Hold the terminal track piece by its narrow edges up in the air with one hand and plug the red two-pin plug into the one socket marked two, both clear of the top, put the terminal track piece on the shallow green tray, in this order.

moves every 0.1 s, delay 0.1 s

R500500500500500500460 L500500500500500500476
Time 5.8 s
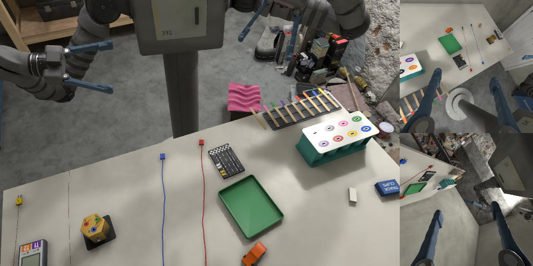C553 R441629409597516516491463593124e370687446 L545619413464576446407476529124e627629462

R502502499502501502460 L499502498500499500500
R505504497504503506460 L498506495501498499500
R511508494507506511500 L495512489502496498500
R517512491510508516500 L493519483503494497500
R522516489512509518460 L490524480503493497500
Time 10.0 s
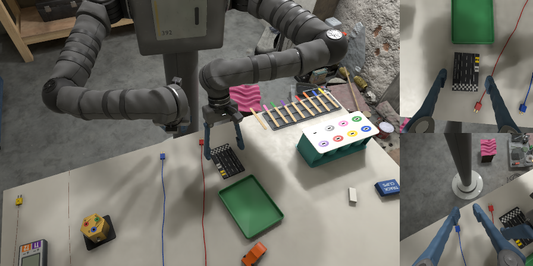C553 R483679394499590544600500503034e406640391 L522692377513593465406500467100e594624422

L501514497e499499499
hold
L500504499
hold
L500501499500500500460
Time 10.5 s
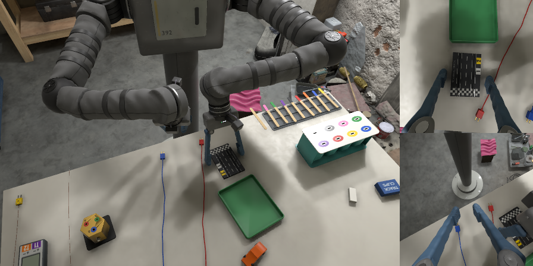C553 R483679394499590544600500503034e406640391 L523697376513593465406500467100e594624422

L500500500500500500460
L500500500500500500460
L500500500500500500460
L501501500500499500460
L501501500500500500490
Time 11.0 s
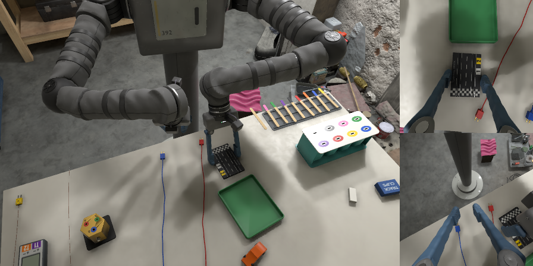C553 R483679394499590544600500503034e406640391 L522697376513593465406500467075e593624422

L500501500500500500490
L500501500500500500490
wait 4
L501490500
R501500500 L503477500500501500500
R508501499 L510459498500505500500
R517503497 L518450498501510500500
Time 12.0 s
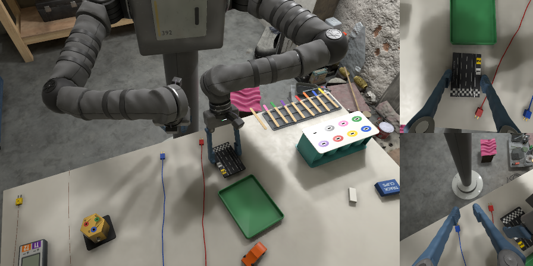C553 R483679394499590544600500503034e407640391 L523691375512593464405500468075e595621422

R533507494 L527452496501516500500
R545511492 L532460496500520500500
R548516492 L530473496500520500500
R544520494 L524484497500518500500
R531521497 L515492498500512500500
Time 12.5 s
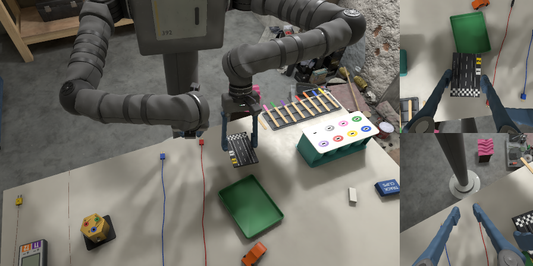C553 R497682391498590544600500503034e418640389 L533677374504593463401500489075e605613431

R519518500 L507497499500507500500
R509512501
hold
L501500500
hold
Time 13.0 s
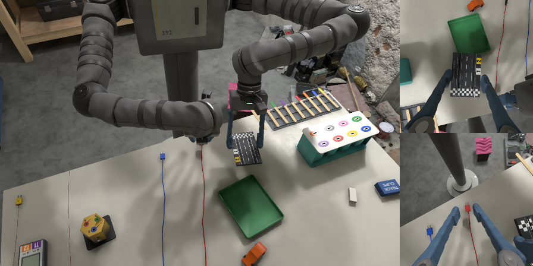C553 R503688391498590544600500503034e426643390 L536676374501593463400500497075e610613436

hold
hold
R501509502
R501517504
R501523506
R501522506
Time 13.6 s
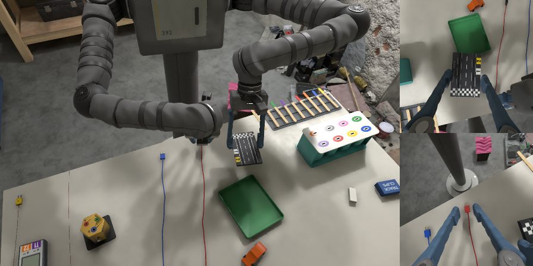C553 R504691392499590544600500503034e426644390 L536676374501593463400500497075e610613436

R501517505
R501512503
hold
hold
R500503501500500500490
R500503501500500500490
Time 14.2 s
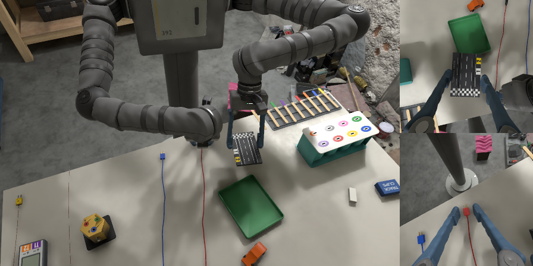C553 R504696393499590544600500503034e426648391 L536676374501593463400500497075e610613436

R500503501501500500490
hold
R500503501501500500475
R500503501500500500500
hold
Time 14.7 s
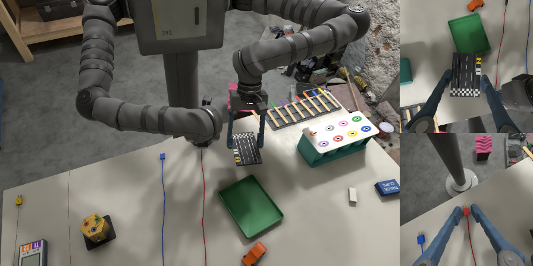C553 R504696393499590544600500503025e426648391 L536676374501593463400500497075e610613436

hold
R500502500
hold
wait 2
R500495500500502500500e498503501 L499500501
R500487499500506500500 L498500501
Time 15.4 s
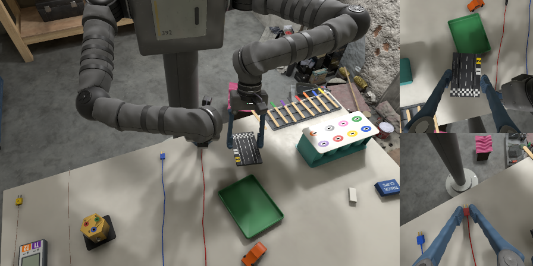C553 R504697393499590544600500503015e426649391 L536676374501593463400500497075e610613436

R500478496500512500500 L497500502
R501473493500519500500 L496500503
R502473490500523500500 L496500503
R502474487501525500500 L495500504
R502476484501526500500 L495499504
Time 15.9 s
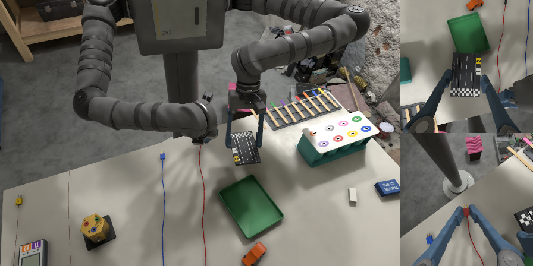C553 R504688391508590543598500482015e422649392 L535676375501593463400500497075e609613435

R502478482501526500500e488500500 L495499503
R502481481500526500500 L495499503
R502484479500526500500 L495500503
R503486478500526500500 L495500503500501500500
R503488477500527500500 L495500504
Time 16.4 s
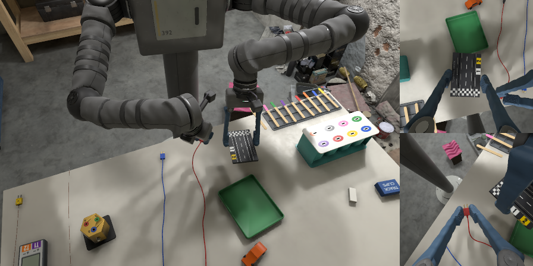C553 R505681385521590539588500452015e419650392 L533676376501593463400500497075e608613434

R504490476500527500500 L495500504
R504493477500527500500 L495500504
R504495477500526500500e494505502 L495500504
R505496478499526500500 L496500504
R506497479499526500500 L496500504
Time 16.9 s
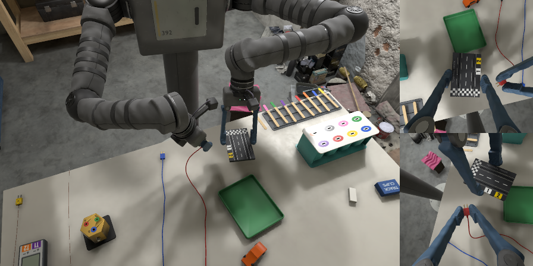C553 R507677375535590528562500422015e417653393 L531676378501593463400500498075e607613433

R508498481500526500500e498507503 L496500503
R510499483500527500500e499505502 L495500503
R511499486500526500500e498502501 L495500503
R512499489500525500500e498500500 L495500503
R512499493500522500500e498499500 L496500503
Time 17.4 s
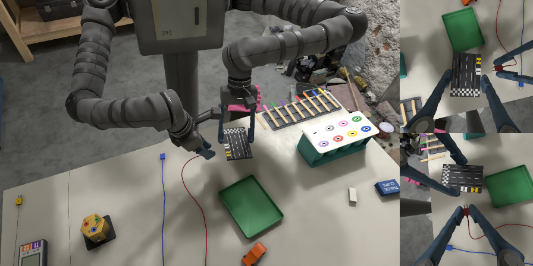C553 R510676368541590515534500406015e416654394 L529676379501593463400500498075e607612433

R511500495500516500500e499497499 L497500502
R509500498499510499500e500496499 L498500502
hold
R503500500 L499500501499500500500
hold
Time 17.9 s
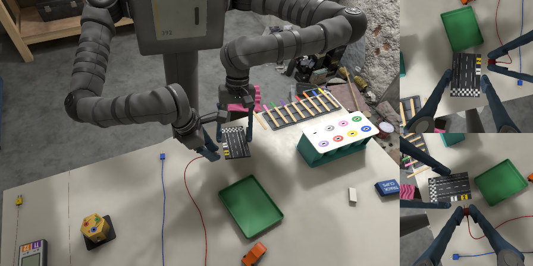C553 R514676366544590505513500401015e416653393 L528676380501593463400500498075e606612432

R500500500501500500500
R500500500
hold
hold
R502499501
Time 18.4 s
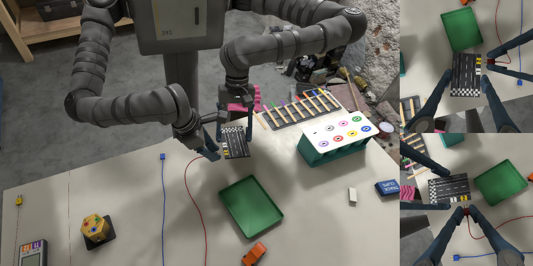C553 R514676366544590506512501401015e416653393 L528676380501593462400500498075e606612432

R503498501
R505498501499500501500
R505499501
R505500501
R504500501
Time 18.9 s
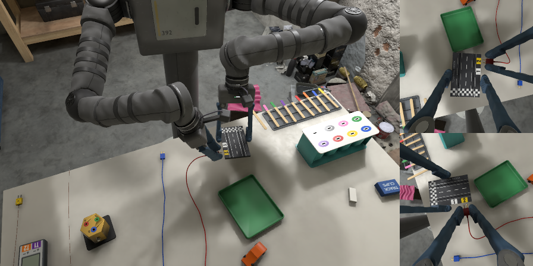C553 R516675367543590505513500401015e417653393 L528676380501593462400500498075e606612432

R503500501
R503500501
R504500501 L500500500500501500500
R505501500500500499500
R505501500 L500500500500501501500
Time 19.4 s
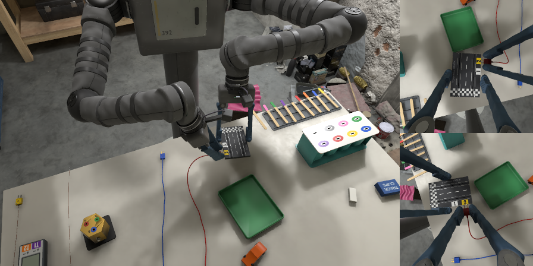C553 R517676367543590505512500401015e419652393 L528676380501593462400500498075e606612432

R506501501 L500500500500502501500
R507501501
R508501501500500499500 L499499499500503501500
R509501501
R510501501 L498499499499504501500
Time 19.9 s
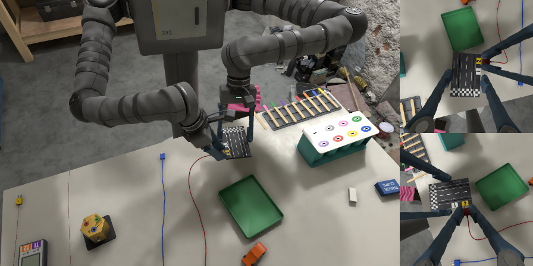C553 R519676367544590505512500401015e420653393 L529676380501593462400500498075e607613433

R511501502500500498500 L498500499499504502500
R511502502 L497500499499505502500
R510502502
R510501502 L496499500499505502500
hold
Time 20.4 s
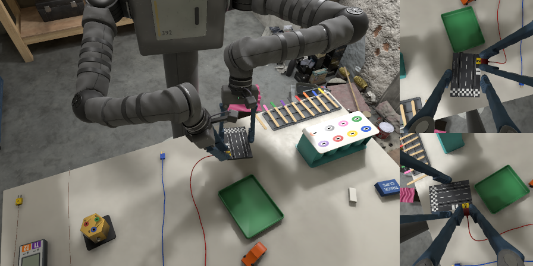C553 R521676367544589505512500401015e421653393 L530676379500593462400499499075e608613434

hold
R503500502 L493498500499503501500
R499499502500499499500 L492498500500502500500
R496498501500499500500 L492498500500501500500
R494498501 L493498500500500499500
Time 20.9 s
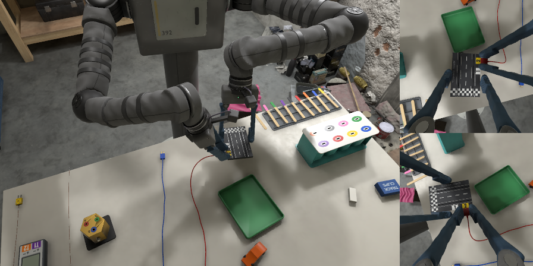C553 R520676367544589505512500401015e421653393 L529676380500592462400500499075e608613433

R494498501500500501500 L495499500500499499500
R495498500500500501500 L496499501
R496499500
hold
L500500500501499500500
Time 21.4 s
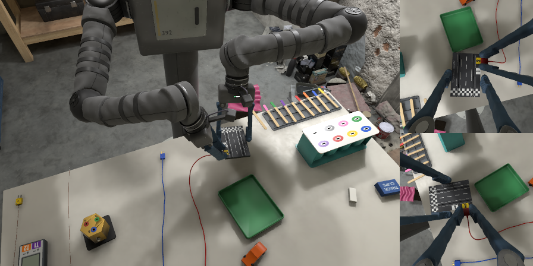C553 R519675367544590505512500401015e420652393 L528676380501592462400500499075e606612432

hold
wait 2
R500500500
R501500500500500500510 L501500500500500500500
hold
L501500500
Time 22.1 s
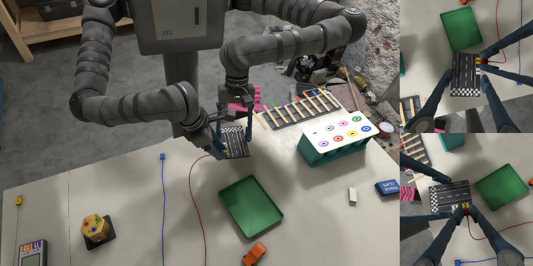C553 R519675367544590505512500401015e420652393 L528676380501593463400500498075e606612432

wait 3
L500500500
hold
hold
R497492500
R492483499 L500500499
R481470497 L498500495499505500500
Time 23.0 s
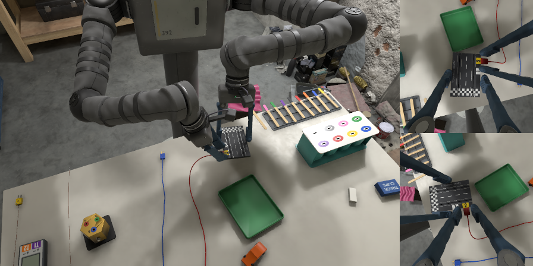C553 R519674367544590505512500401025e420652393 L528676380501593463400500498075e606613432

R470462496 L496501489499510500500
R461464494 L496503480500517500500
R458472494 L498505471500522500500
R464483494 L501507465500525501500
R473491496 L504508463499526501500
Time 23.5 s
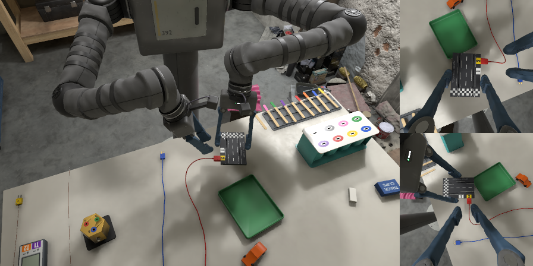C553 R506662365544590505512500401025e411645391 L527677373494593463401500517075e606614432

R484496497 L507509463499526501500
L510509464499526501500
L511510464499526501500
L513510465499526500500
L514511465499526500500
